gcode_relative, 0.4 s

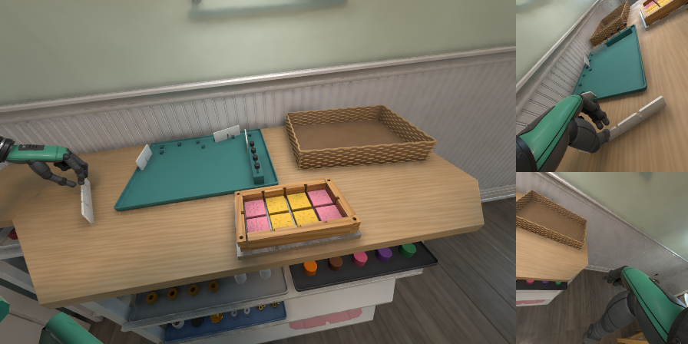R 443 -358 293, 0 0 -100, 100 0 0, 96, tips 15 -12 123, 21 106 124, 4 106 125, -13 107 122, -28 104 102. L 327 694 66, 6 -3 -100, -87 48 -7, 5, tips 16 -37 123, 23 -57 125, 6 -57 124, -10 -41 65, -21 -39 59. Base. Head 23 29. Camera 168 36 387, 70 35 -63, 39 -92 -8

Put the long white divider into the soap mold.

T2 G91 G1 X-0.8 Y-0.7 Z-19.6 A0.0 B0.0 C0.0 S12.3
T2 M100 (thumb) -1.1 10.4 3.4
T2 M100 (index) 1.3 -6.6 2.7
T2 M100 (middle) 0.3 -5.3 2.5
T2 M100 (ring) 0.0 0.0 3.4
T2 M100 (little) 0.2 0.0 3.3
